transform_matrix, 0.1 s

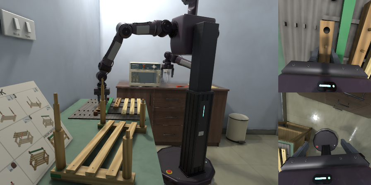R 375 -14 209, 0 0 -100, 0 -100 0, 110. L 190 657 30, 11 -4 -99, -33 -94 0, 38. Base. Camera -999 842 367, 91 -37 -21, -37 -93 3
right matrix: 1.000 0.000 -0.002 0.375 0.000 -1.000 -0.002 -0.014 -0.002 0.002 -1.000 0.209; gripper: 0.110
left matrix: 0.937 -0.331 0.110 0.190 -0.328 -0.944 -0.042 0.657 0.118 0.004 -0.993 0.030; gripper: 0.038
base: 0.000 0.000 0.000

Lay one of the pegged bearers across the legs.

right matrix: 1.000 0.000 -0.002 0.376 0.000 -1.000 -0.002 -0.013 -0.002 0.002 -1.000 0.209
left matrix: 0.937 -0.331 0.112 0.190 -0.328 -0.944 -0.041 0.657 0.120 0.002 -0.993 0.029; gripper: 0.003
